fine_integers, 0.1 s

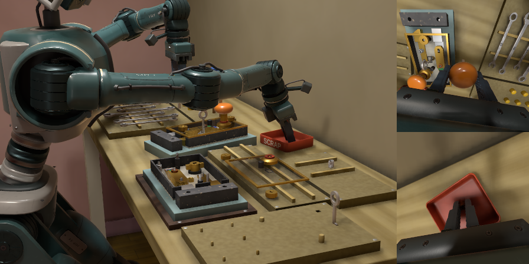R 628 98 6, 34 19 -92, 9 -98 -16, 12. L 340 232 148, 0 0 -100, -20 98 0, 51. Base. Camera 201 -1373 460, 11 96 -27, 99 -13 -3
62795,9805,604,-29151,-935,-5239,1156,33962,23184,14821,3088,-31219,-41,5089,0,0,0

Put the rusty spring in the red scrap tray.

62800,9805,14,-29151,-933,-5245,0,33957,23178,14880,3080,-31219,-43,4090,-2,-1,0
